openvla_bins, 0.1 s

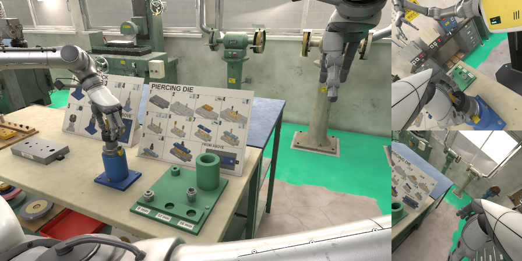R 253 -87 501, 3 90 44, 41 -41 81, 104, tips 9 -10 133, 25 112 135, 7 113 135, -11 113 131. L -276 8 840, 3 89 45, -80 -25 55, 43, tips 14 -21 134, 27 -79 135, 7 -80 136, -11 -46 60. Base. Camera 1400, -3 -90 -44

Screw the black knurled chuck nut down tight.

128 128 128 128 128 128 255 128 128 128 128 128 128 128 128 128 128 128 128 128 129 128 129 165 148 69 128 128 128 128 128 128 128 128 128 128 128 128 128 128 128
